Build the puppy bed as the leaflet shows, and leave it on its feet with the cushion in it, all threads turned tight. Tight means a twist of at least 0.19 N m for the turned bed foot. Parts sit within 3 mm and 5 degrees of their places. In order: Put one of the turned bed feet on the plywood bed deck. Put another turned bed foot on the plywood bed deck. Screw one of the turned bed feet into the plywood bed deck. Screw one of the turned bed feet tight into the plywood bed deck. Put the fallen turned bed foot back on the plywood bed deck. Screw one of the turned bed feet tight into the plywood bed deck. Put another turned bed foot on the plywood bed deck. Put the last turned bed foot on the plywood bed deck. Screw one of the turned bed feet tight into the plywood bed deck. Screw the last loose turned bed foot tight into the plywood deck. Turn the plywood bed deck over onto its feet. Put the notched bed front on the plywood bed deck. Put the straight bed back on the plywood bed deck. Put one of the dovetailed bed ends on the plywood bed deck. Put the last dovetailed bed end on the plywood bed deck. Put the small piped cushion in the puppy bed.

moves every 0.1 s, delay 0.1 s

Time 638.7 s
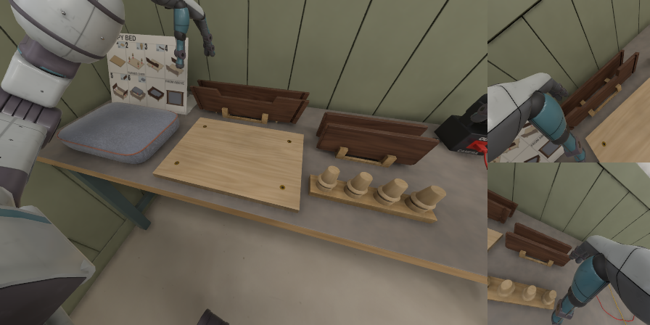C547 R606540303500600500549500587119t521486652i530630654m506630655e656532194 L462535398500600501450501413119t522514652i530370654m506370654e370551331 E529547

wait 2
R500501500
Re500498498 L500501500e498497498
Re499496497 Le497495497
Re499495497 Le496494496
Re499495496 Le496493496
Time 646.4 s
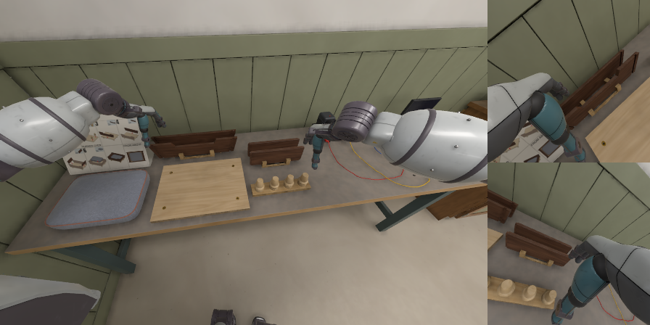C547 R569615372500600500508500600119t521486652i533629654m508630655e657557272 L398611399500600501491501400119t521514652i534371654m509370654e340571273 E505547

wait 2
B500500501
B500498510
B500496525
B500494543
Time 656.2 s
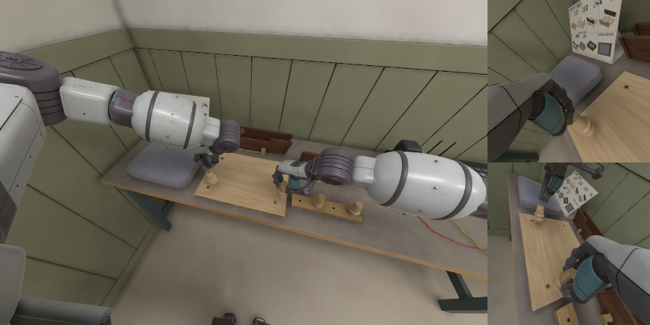C547 R538639344500600500443500582025t522535652i534581654m509581654e656567271 L455640367499600499591501457000t524442646i532430652m508435649e385537329 E505547

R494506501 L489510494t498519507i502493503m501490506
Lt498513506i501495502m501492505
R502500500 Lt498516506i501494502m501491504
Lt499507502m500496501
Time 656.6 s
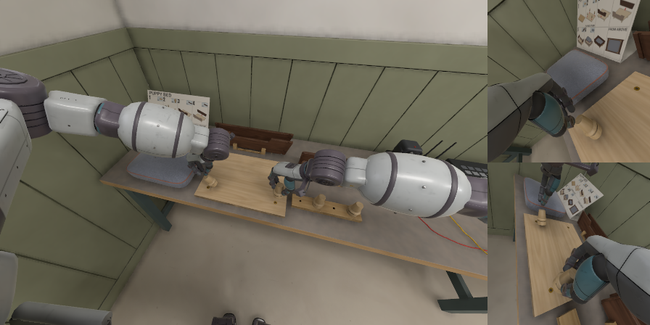C547 R536640344500600500442500581025t522535652i534581654m509581654e654568272 L454641366500600500591500459010t522456652i533425654m509427654e380539327 E505547

hold
Lt500501500i500501500m500499500
L496500501500498494500t500503500i500497500m500497500
L492500502500495486500t500506500i500494500m500494500
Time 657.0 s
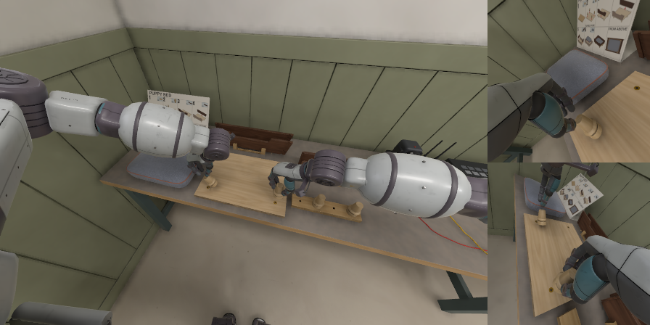C547 R536640344500600500442500581025t522535652i534581654m509581654e654568272 L453641367505600500592495461018t521461653i534423655m509423654e379540325 E505547

L487501502500492479500t500509500i500491500m500491500
L485502502501490475500t500511500i500490500m500490500e453507460
L485501502501491476500t500511500i500489500m500489500e458505461
L488500503502493481500t500511500i500489500m500489500
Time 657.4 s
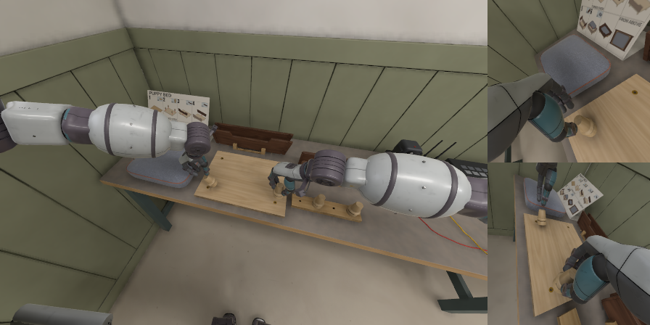C547 R537640344500600500442500581025t522535652i534581654m509581654e655568272 L450641368533594503591470471040t521472653i534412655m509412654e362542312 E505547

L493501501501495488500t500511500i500489500m500489500
L498500501501498494500t500509500i500492500m500492500
Li500495500
Lm500498500
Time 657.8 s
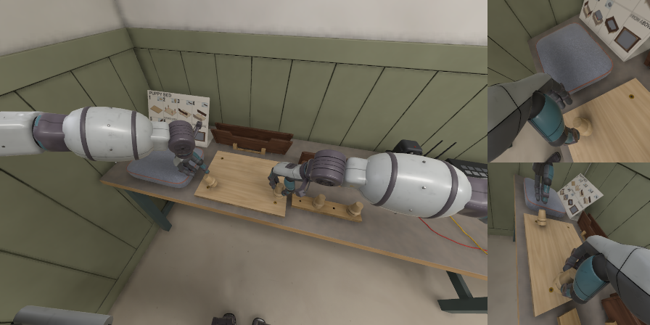C547 R536640344500600500442500582025t522535652i534581654m509581654e654568272 L449641368543590506588460474063t521484653i534400655m509400654e356543305 E505547

hold
L504507500
L510516500500499501500
L513523500
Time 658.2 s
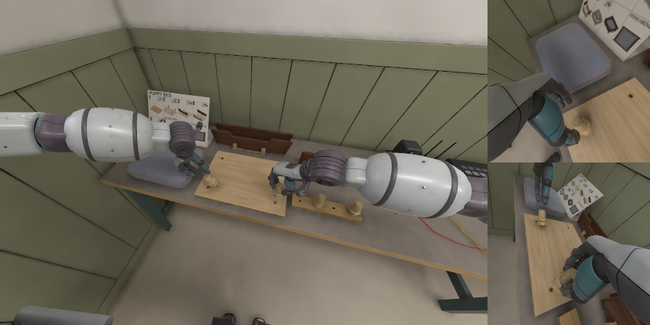C547 R536640344500600500442500581025t522535652i534581654m509581654e655568273 L451644368542590506588460474064t521484653i534400655m509400654e358545308 E505547

L512523502501500501500
L510521502
L508519500e510507509
L506517500
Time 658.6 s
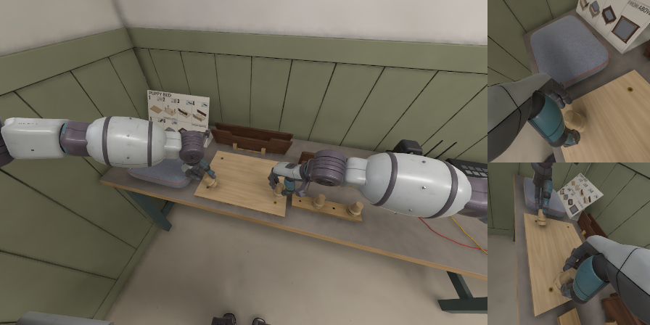C547 R536640344500600500442500581025t522535652i534581654m509581654e655568272 L455654369542591507588461474064t521484653i534400655m509400654e363549312 E505547

L505515501t500499500
L504511500t500495500i500504500m500504500
L502504500500499500500t500492500i500507500m500507500
Lt500490500i500510500m500510500
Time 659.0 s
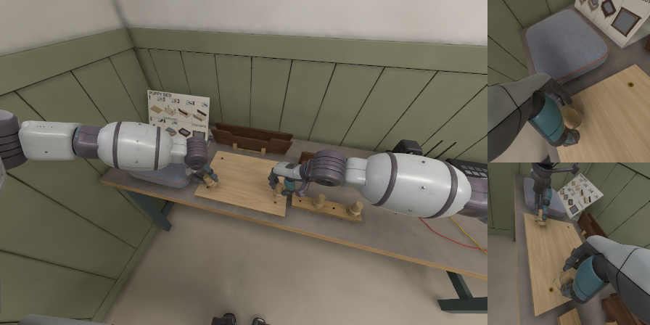C547 R536640344500600500442500581025t522535652i534581654m509581654e654568272 L456657369542591507588461474056t521480653i534403655m509403654e365551314 E505547

L499500500500500500500t500489500i500511500m500510500
Lt500490500i500511500m500511500
Lt500491500i500511500m500511500
Lt500491500i500510500m500511500
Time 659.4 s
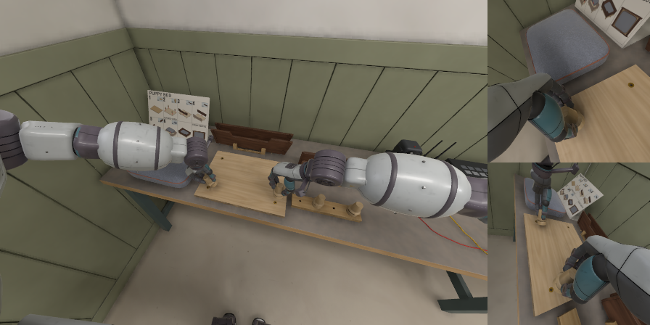C547 R536640344500600500442500581025t522535652i534581654m509581654e655568272 L456657369542591507588461474031t521469654i534418655m509417655e365552314 E505547

Lt500501500i500501500m500500499
Lt502485496i499505498m499505497
Lt503470490i498512495m499512494
R500500500 Lt504463486i497518494m499516493
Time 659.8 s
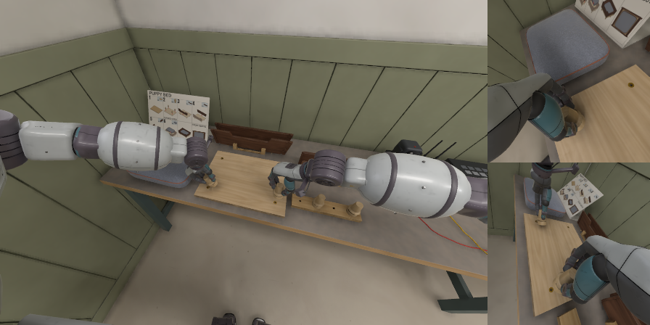C547 R536640344500600500442500581025t522535652i534581654m509581654e654568272 L456657369542591507588461474027t521466653i534418655m509419654e365551314 E505547

Lt504466487
Lt504465487i497521493m499518493
hold
hold
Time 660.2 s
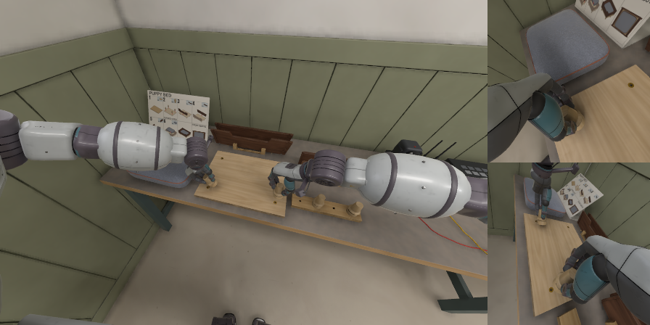C547 R536640344500600500442500581025t522535652i534581654m509581654e654568272 L456657369542591507588461474026t521465653i534418655m508419654e365551314 E505547

L500499500
L500492500
L500482500500500501500
L501473499500502504500e501485503
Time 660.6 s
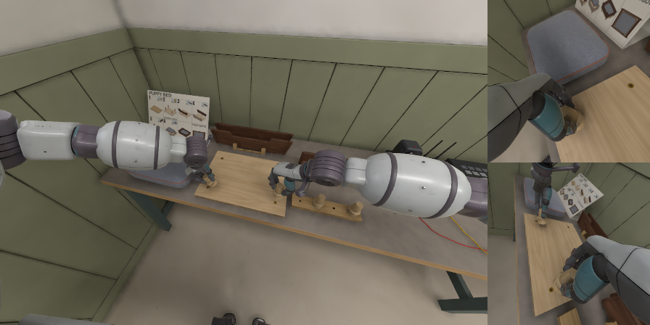C547 R536640344500600500442500581025t522535652i534581654m509581654e655568272 L456654369541591507589462474026t521465653i534418655m508419654e364550313 E505547

L501470498499504509500e508481509
L502473496498507518500e522480521
L502478495497510525500e536480530
L503486494497511526500e540484532
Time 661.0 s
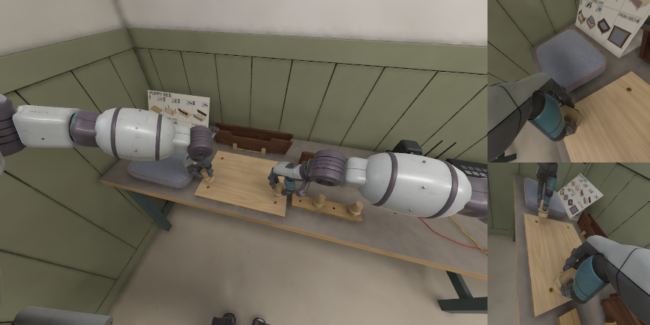C547 R536640344500600500442500581025t522535652i534581654m509581654e655568273 L455643367521598502592481466026t521465653i534418655m508419654e371542320 E505547

L503490495499509522500e535488526
L501495496500505514500
L500497498500502506500
hold
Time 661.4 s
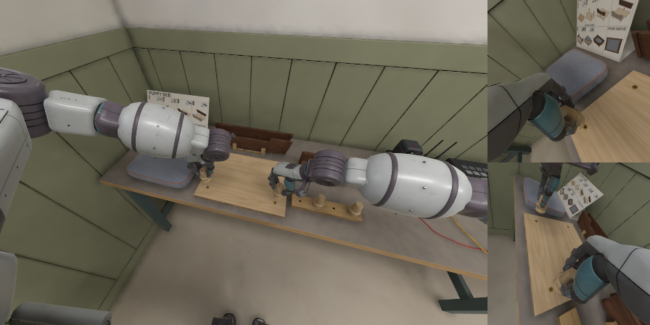C547 R536640344500600500442500581025t522535652i534581654m509581654e654568272 L455640365500600501591500459026t521465653i534418655m508419654e380539327 E505547

hold
hold
hold
L501500500
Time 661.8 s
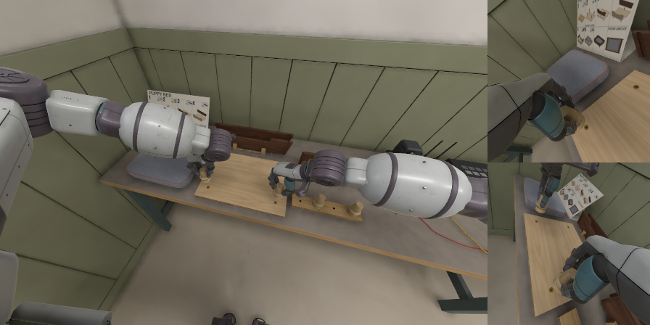C547 R536640344500600500442500581025t522535652i534581654m509581654e655568272 L455641365500600500591500459026t521465653i534418655m508419654e381539327 E505547

L501500500
hold
hold
R500513499502500501500t502533488i497480493 L501513500501500502500
R501525498504500503500 L502526499502500504500
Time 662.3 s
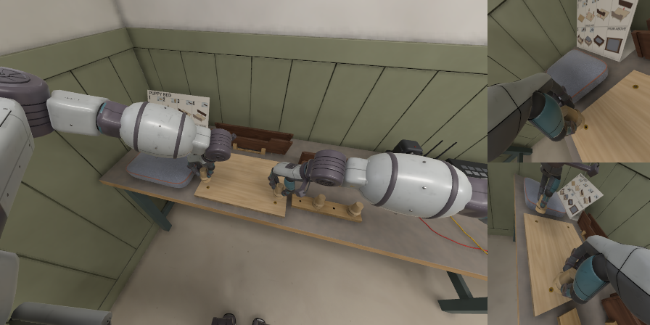C547 R536641344500600501442499581025t521535652i534581654m509581654e655569272 L455642366499600501591501459026t521465653i534418655m508419654e382540328 E505547

R501533496505500503500 L502533498503500504500e516519509
R502528498505500503500 L502527500503500504500e514514507
R500520498 L501520500e511510505
R500514499 L499515498
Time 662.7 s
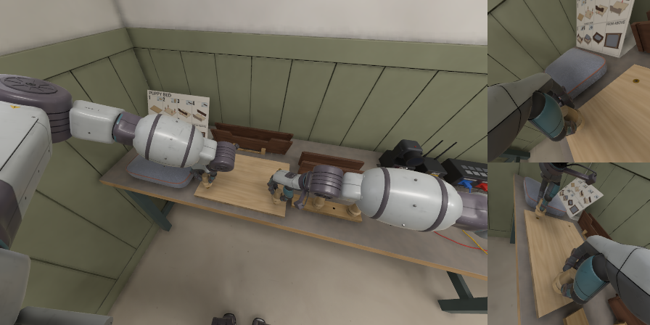C547 R536652344496600506442492581025t521535652i534581654m509581654e655575267 L455653366494600504591507459026t521465653i534418655m508419654e388547331 E505547

R499506500 L499506499
L500501500
hold
hold
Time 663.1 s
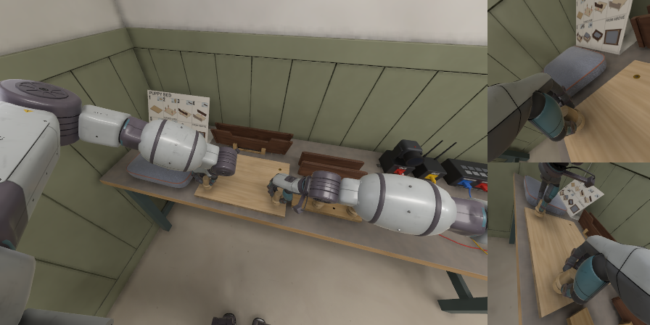C547 R536654344496600507442492581025t521535652i534581654m509581654e655576267 L456656365494600504591507459026t521465653i534418655m508419654e388548331 E505547

hold
R500500500
L499499500
L498499500
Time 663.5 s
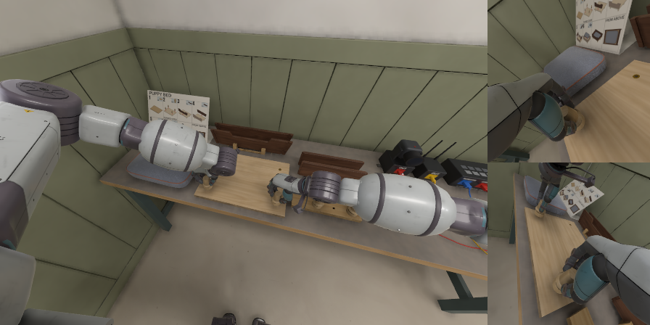C547 R536655343496600507442492581025t521535652i534581654m509581654e655576267 L455655365494600504591507459026t521465653i534418655m508419654e388548331 E505547

hold
Rt504533489m499483493
hold
Li496522493m500517494
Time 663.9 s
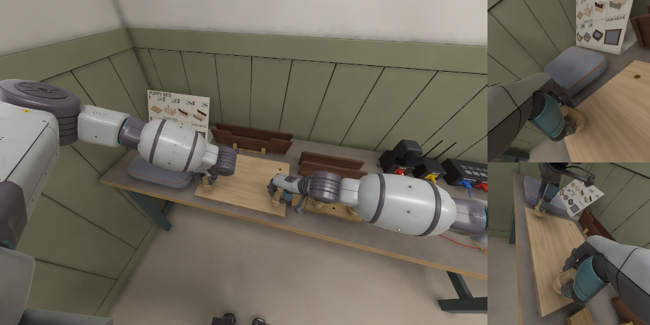C547 R536655344496600507442492581025t521535653i534581654m508581654e655576267 L455655365494600504591507459026t521465653i534418655m508419654e388548331 E505547

R500501500 L500501500
R500503501 L499503501
R500504501 L499504501499500500500
R500504502 L499504501
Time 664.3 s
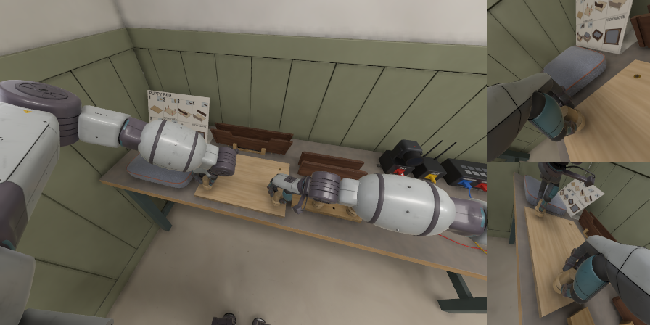C547 R536656344496600507442492581025t521535653i534581654m508581654e654577267 L455656366494600503591507459026t521465653i533418655m508420654e388548331 E505547

R500504501501500501500 L499504500
R500505500 L499505500
R500504499500510500500 L499505499500510500500
R498503499500527499500 L498505499500528500500e479500488
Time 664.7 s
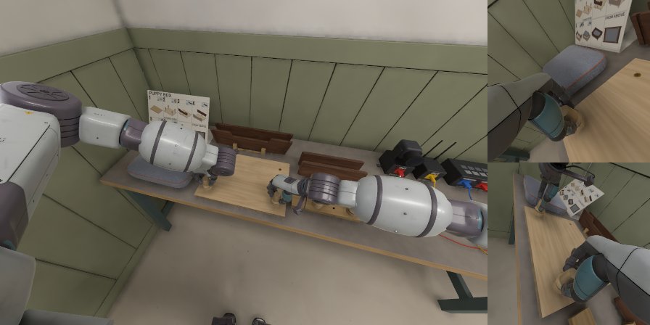C547 R536657344495600507446491584025t521536653i534581654m508581654e653579267 L454657366494600503589507455026t521465653i533418655m508420654e387548331 E505547

R497502499500540499500 L498505498500542500500e462505476
R498501500500533500500 L497505498500548500500e452506467
R499501500500517500500 L497505498501540499500e457505468
L498504498501523499500i498520493m500517492e474504480
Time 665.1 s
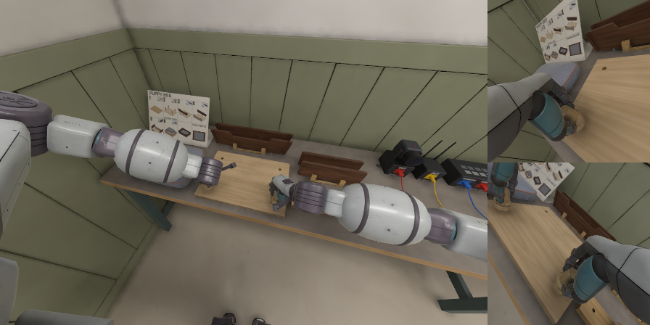C547 R536657344499600508484492598025t520536653i534581654m508581654e648590269 L455657366496600506549507413026t521465653i533418655m508420654e372549320 E505547

R500501500t506532488
hold
hold
Rt503519495i498489497m500490496 L499504499t502480494i498512497m500510496
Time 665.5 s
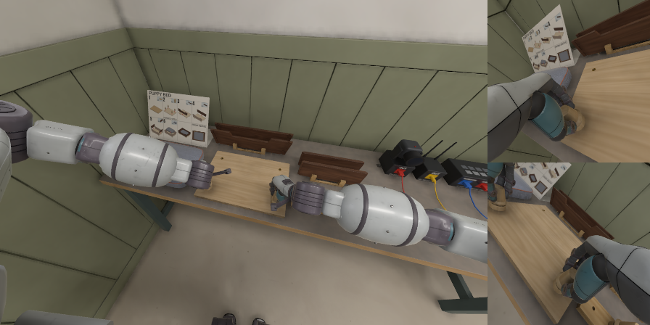C547 R536657344499600508484492598025t520535653i534581654m508581654e648590269 L454657365497600507543507410026t521465653i535418655m509419654e369549318 E505547

Rt500502500i500499500m500499500 Lt500498500i500501500m500501500
Rt500499500i500501500m500501500 L499505500t500501500i500499500m500499500
R500502501498498500500 L499504500498497499500
R499501503489490497500t500500499i500500499m500501500 L498503502491483494500t500500499i499499499m500499500
R499500506480482494500t502505500i499498500m501498500 L497503504483467489500t501496500i498505499m500501500e505503503
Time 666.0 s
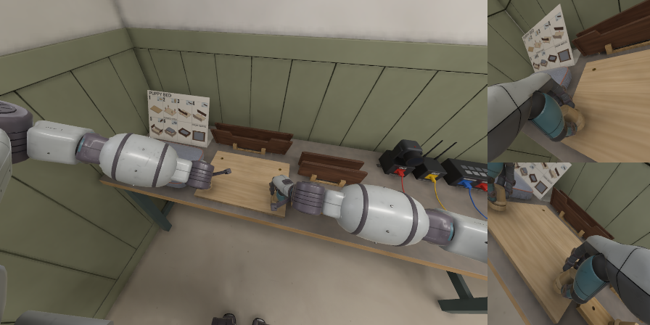C547 R536657344499600505482494598029t520533653i535583654m508583654e648588271 L454657365498600505546505411030t521467653i535416655m509418654e369550318 E505547

R498497507478477493500t503517496i498491498m501492497 L496503504482458485500t502481496i498512497m500508498e504505502
R498497506480475493500t504530491i497484496m500486495 L496503503486456485500t503467489i498518495m499513496e500508499
R498497504486474495500t504538485i497481494m500484493 L496503499491455488500t505460485i498518494m499515495e499513498
R498496502492476496500m500485494 L498502498495456491500m499512496e501512500
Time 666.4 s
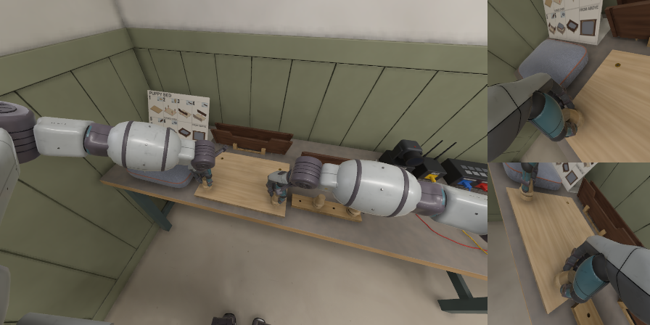C547 R536656345512597480452524585028t522534653i534583654m508581654e644578283 L453657366520597490585477452028t520469654i534420654m509422652e369552318 E505547

R499497500496484498500t503539484m500485494 L500502498497470495500t506458484i497516495
R500497500497494498500t503539485 Lt506462486m500511496
R500497500498500498500t503538485 L502502499499499498500t506466487m500513495
R499498501498504498500t503536487i498482495m499486495 L501502499499503498500
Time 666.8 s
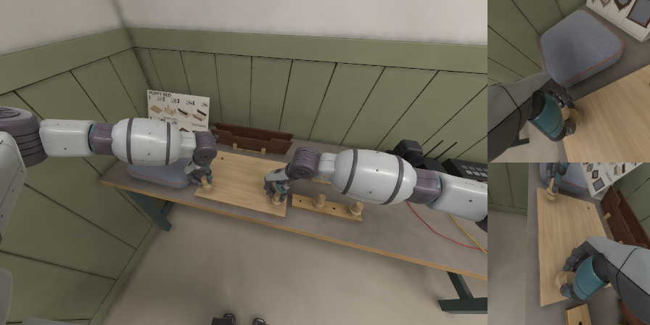C547 R536656345518596479438527574028t521534653i534583654m509582654e644577285 L453656366528596495595472484026t520465652i535417655m508419653e370554318 E505547

R500498501498519499500t502534488i498483495m499487495 L501502500499519498500t506467488i497519494
R501498501498537499500t502532489i498485496m500488496 L502502501499537499500e491492492
R501498501498549499500t503530490i498486496m500489496 L502502501500549499500
R501498500499553499500t503529490i498487496 L502502501500553499500e486488488
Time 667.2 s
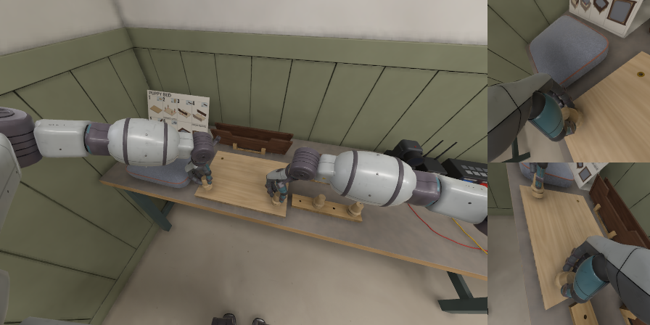C547 R536656345509596474466528590028t520534653i535582654m509582654e643580284 L453657367525596485584471454026t520465652i535417655m508419653e367552315 E505547

R501498500499555499500t503527491i498488497m500490497 L502503500499555499500
R501498500499556499500t503526492i498489497 L503502499499556499500e485488488
R500498500498556499500t504529490i497487496m500489496 L502503499500555498500
R500498500498554499500t504529491 L502503498500553498500t506468488e489488490
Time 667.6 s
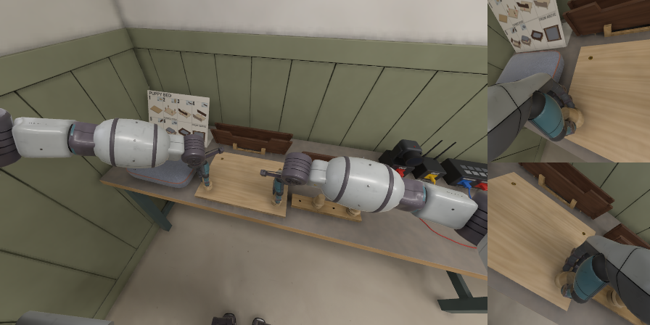C547 R537656345488596475538528588028t519534653i535582655m509582654e637589286 L454657367507596472527471408026t520465652i535417655m509419653e362547311 E505547

R500498499499551499500 L501503497499551499500t506468489
R500498499499548500500t504530490i497486496m500487496 L501503497499548499500
R500498499499545500500 L500503497499544499500e499489500
R500498499499542500500 L500503497499541499500
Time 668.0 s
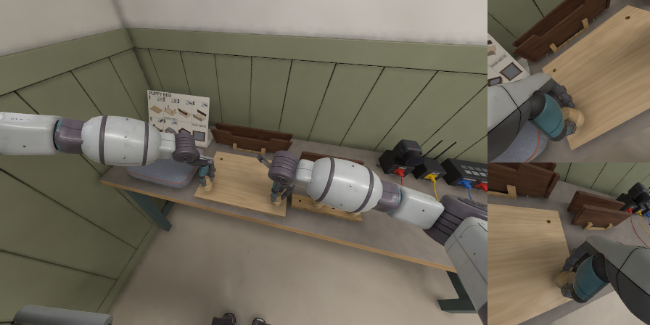C547 R536656345474596488586529542028t520535653i535583655m508583654e628599288 L454657367488596474462471412026t520465653i535417655m509420653e360542310 E505547

R500499499499540500500t504529490e483514506 L500503497499540500500e508484508
R500499499500539501500m500488495e490499511 L499503497499540500500
R500499499500539501500e494490514 L498503498499539500500
R500499499500539501500t504528491m500488496e495491512 L498503498499538500500e503509503
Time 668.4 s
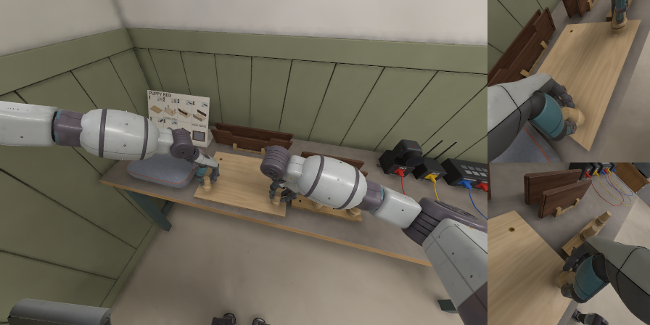C547 R536656345472596504595529490028t520534653i535583655m508582654e623601292 L455656366476596484420472447026t521464653i535417655m509419653e363537313 E505547

R500498499499540501500e494496507 L498503498499539501500e499523499
R500498499500542501500e494503502 L497503498500541501500t505470489m499513495e498532497
R500498499500543501500 L497503498500543501500e502529500
R500499499500546501500 L496503498500546501500e506526503
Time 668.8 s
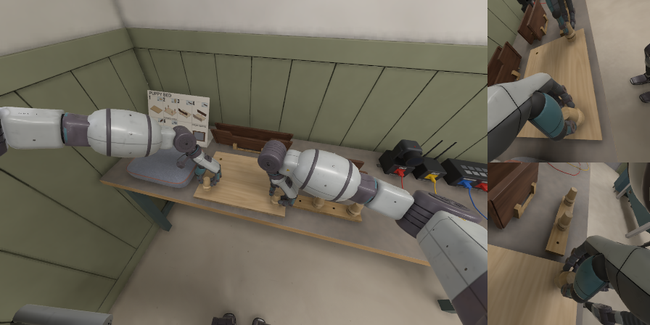C547 R536656345478596519575529440028t520534653i534583655m508582654e620602294 L455656366472596499404472497026t522464653i535416655m509419654e363548312 E505547

R500499499500550501500t504528491i498487497m500489496 L495504498500549501500t504469489e511518509
R499499499501554500500e496518488 L495504499500553501500e516509514
R499499500501557500500t505527491i498488497m500490496e508499494 L495504499500557502500t504468488i497521494m500514495e520503517
R500499501501560500500t505526492i498489497e522475500 L494504500500560502500e521500518
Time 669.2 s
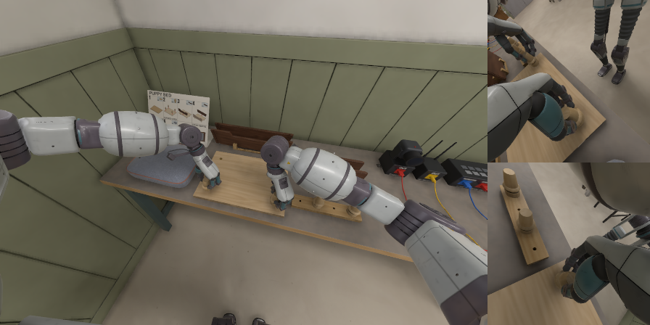C547 R535656345495596528518529406028t519534653i535582655m508582654e618608291 L455656365480596518425473560026t522464653i535416655m508419653e367552316 E505547

R501499501501562500500t505525492i498489497e525479495 L494504501501562502500e521498518
R501499502501564500500 L494504501501563502500e520496516
R500499502501564501500t505525492i498488496m500488496 L495504502501563502500e518494515
R501499502502564500500t503517496i498492498m500492498 L496503503501563502500t503478494i497513497m500509497e516493513
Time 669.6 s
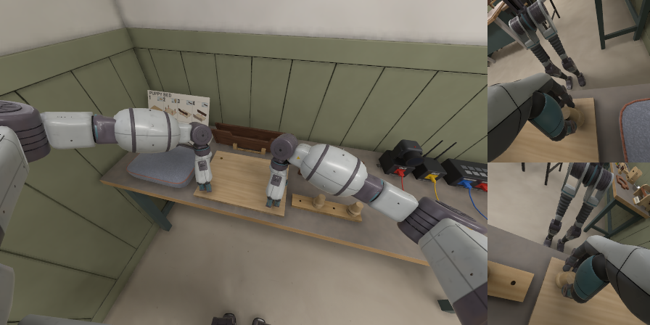C547 R535656345519596522440529426028t519535653i535583655m508583654e625605287 L454657365502596529498471596026t522464653i535417655m509419653e374551322 E505547

R501499502502562499500t500504499i500498499m500498499 L496503504501562502500t501495499i499503499m500502499e512491510
R502499503501556499500t500499500i500500501m500501500 L498503504501556501500t500501500i500499500m500499500e509491507
R502499502501535500500i500501500 L499503502501534501500
R501500501t500498500 L500503501501513501500t500500499i500498500
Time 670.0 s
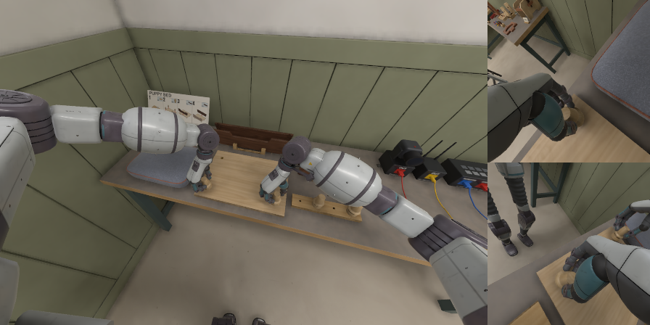C547 R536656345529596501405529495031t518533653i535584655m508586655e629609278 L454657366522596519570470565029t521467653i535415655m508419653e377547324 E505547

R500501500501503500500i500501499m500500499 Lm500498501
Rt500496500i500504500m500502500 Lt500502500i500496500m500495501
Rt501492500i500506500m500507500 Lt500508500i499492500m500489501
Rt502493500i499505500m501509500 Lt500509501m501487502
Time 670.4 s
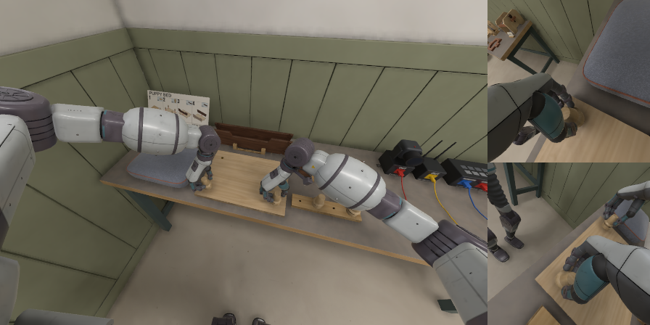C547 R536656345529596501404529498035t518530653i535587655m508586654e629610277 L454657366522596519571471564033t521468652i535412655m508417653e377547324 E505547

R500500500500494500500t502496500m501509500 L500502500500495500500t500505501i499498500m501488502
R500500499500474500500t502499500m501508500 L501502499500475500500i499502500m501490502
R501500498500454500500m500502500 L501502499500454500500e497509497
R501500498499443500500m500497500 L502501500500443500500m500502501
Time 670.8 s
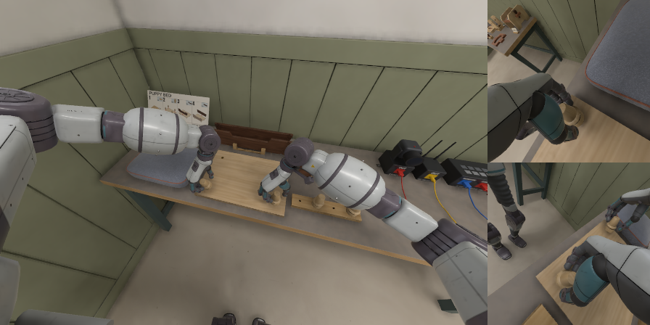C547 R536656345528596508407529476048t521525653i534591655m509596654e628608281 L454657366517596524555471578049t521475653i534409655m509403655e376550324 E505547

R501500498499440500500m500494501 L502499500500441500500m500506500e491507492
R502500498499440499500 L503501499500441500500m500506500
R503499499500441499500m500498500 L503500500500441500500e485505488
R503499499499441499500 L503500500500441500500
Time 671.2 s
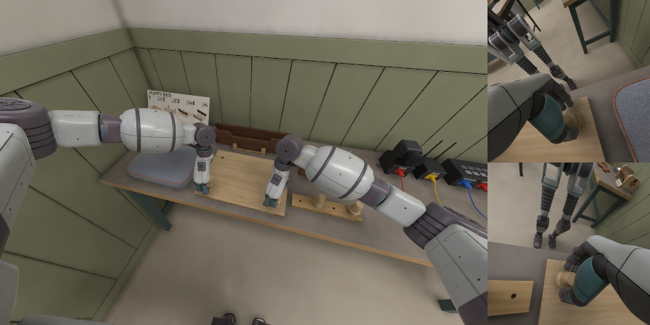C547 R536656345513595527456530415045t521525653i534591655m509591655e624602290 L454657366493596529480470593046t521475654i533410655m509408655e373553320 E505547

R503500500499441499500 L502500502500441500500e481501484
R502499501499442499500 L502500502501442499500
R503500501500443499500 L501499503501444499500e480496483
R502500500500447499500 L501500502501447499500
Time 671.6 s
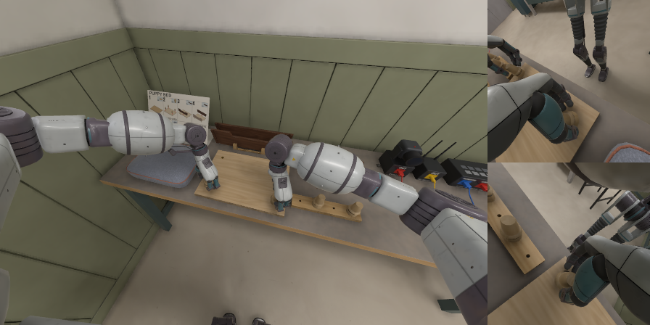C547 R536656345489595528532530410045t521525653i534591655m509591654e623595297 L454658366474595515418470548045t521475654i533410655m509409655e366553314 E505547

R503500501500450499500 L501499502501451499500e484494486
R502499502500454499500 L500499502501454499500
R502500502500456499500 L500500502501456499500
R500500502499457500500 L500501502501457499500e488506487
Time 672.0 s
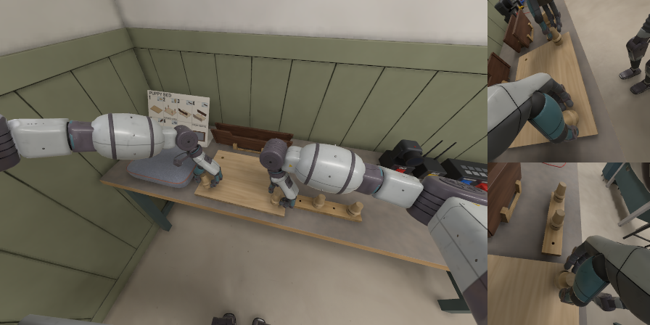C547 R536656345475596515583530453045t521525653i534591655m509591654e625587300 L454657366471595495406470485045t521475654i533410655m509409655e360551309 E505547

R500500503500457500500 L500500502501457500500e486521482
R500500503500456500500 L498500502501456500500m500501499e486534478
R500500502500455500500 L497501502501455500500e489538478
R499499502500454500500 L496500502501454500500
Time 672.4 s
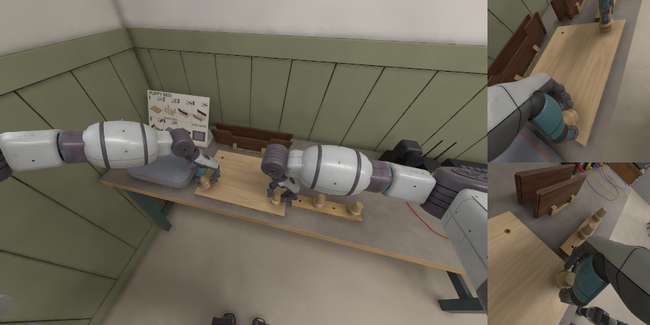C547 R536656345471596497595529510045t521525653i534591655m509591654e629579300 L454657366479595479432470433045t521475654i533410655m509409654e355562302 E505547

R499499502500454500500 L497499501501453501500
R500500502500453501500 L498500501501451501500
R499500501500451501500 L499501500501450501500
R498500502500448501500e517478490 L498500500501448501500e508512506
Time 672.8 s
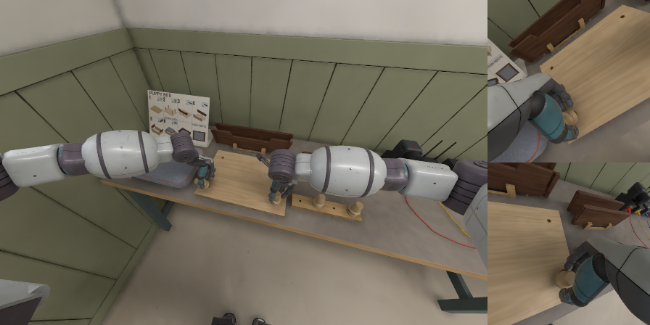C547 R536656345480596479568529567045t521525653i534591655m509591654e635572298 L454657366497595470488470405045t521475654i533410655m509410654e356568300 E505547

R497499501500445501500 L497499500501445501500m499500501
R497499501500443501500t500503500i500497500m500497500 L497500499501443502500t500496500i500503500m500502501
R497500500500444501500t500506500i500493500m500494500 L497501498500444502500t500493500i500506500m500502500e517516513
R497500500500446502500t500509500i500490500m500499500 L499501498500447501500t500490500i500509500m500500499
